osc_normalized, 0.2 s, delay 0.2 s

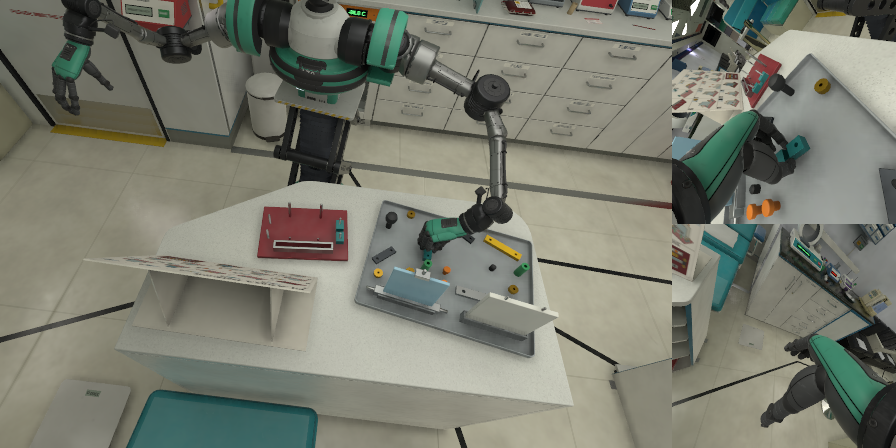R 399 -521 222, -1 0 -100, 98 -20 -1, 96, tips 15 -12 123, 21 106 124, 4 106 125, -13 107 122, -28 104 102. L 446 466 21, 21 -3 -98, -6 100 -4, 8, tips 15 -29 124, 15 -61 126, 6 -44 74, -10 -40 66, -21 -39 60. Base. Camera 1013 278 868, -55 -8 -83, -26 96 8

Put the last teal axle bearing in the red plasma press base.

[0.000, 0.000, 0.000, 0.000, 0.000, 0.000, -1.00, 0.000, 0.000, 0.000, 0.000, 0.000, 0.000, 0.000, 0.000, 0.000, 0.000, 0.000, 0.000, 0.000, 0.000, 0.000, 0.000, 0.000, 0.000, 0.000, 0.000, 0.000, 1.00, 0.007, -0.005, -0.007, 0.003, 0.022, -0.012, 0.000, 0.000, -0.013, 0.000, 0.000, -0.013, -0.001, 0.001, -0.009, 0.000, 0.000, 0.000]
